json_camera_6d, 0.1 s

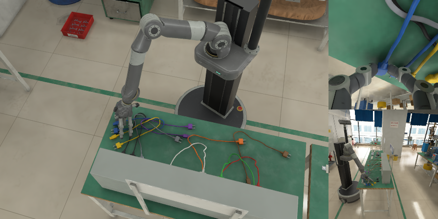R -285 76 1881, -35 63 70, 45 76 -47, 16, tips 0 -22 175, 30 117 163, 0 17 177, -30 115 165. Base. Camera 2471, -5 -49 -87
{"arm": {"position": [-0.285, 0.076, 1.881], "rotation": [0.825, -0.149, 0.544, 0.446, 0.764, -0.467], "gripper": 0.016, "thumb": [0.000, -0.022, 0.175], "index": [0.030, 0.117, 0.163], "middle": [0.000, 0.017, 0.177], "ring": [-0.030, 0.115, 0.165]}, "base": [0.000, 0.000, 0.000]}

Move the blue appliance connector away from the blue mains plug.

{"arm": {"position": [-0.285, 0.060, 1.863], "rotation": [0.839, -0.114, 0.532, 0.407, 0.781, -0.474], "gripper": 0.001, "thumb": [0.000, -0.003, 0.167], "index": [0.030, 0.109, 0.169], "middle": [0.000, -0.012, 0.163], "ring": [-0.030, 0.107, 0.170]}, "base": [0.000, 0.000, 0.000]}
